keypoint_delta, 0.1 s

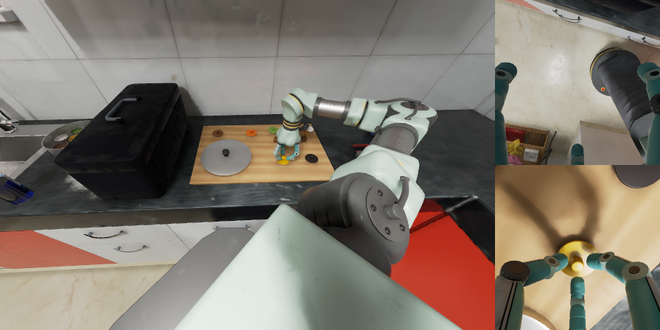R 156 501 502, 0 100 0, 4 0 -100, 26, tips 0 -21 147, 18 11 147, -18 11 147. L -499 109 111, 0 100 0, 67 0 74, 142, tips 0 82 147, 71 -41 147, -71 -41 147. Base. Head -48 48. Camera 544, 0 75 67, 100 0 0

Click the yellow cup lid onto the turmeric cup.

R501509499499499505499499496t500500500i500500500m499500500 L500500500 B500500500
